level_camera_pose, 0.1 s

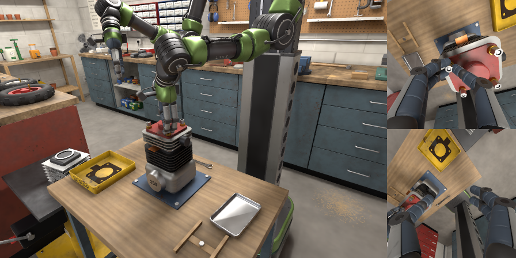R -281 164 834, 0 100 0, -28 0 96, 70, tips 0 -45 145, 12 43 147, -12 43 146. L -93 296 627, -3 100 -2, -45 1 89, 1, tips 0 8 145, 12 -10 148, -12 -11 147. Base. Camera 549, -2 44 90, 100 4 0
R430541458500600500472500596070t500500500i500500500m500500500 L477574407497600498455501589001t500500500i500500500m500500500 B500500500

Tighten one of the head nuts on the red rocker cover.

L476574407497600498442500581000t500500497i500502497m500501497
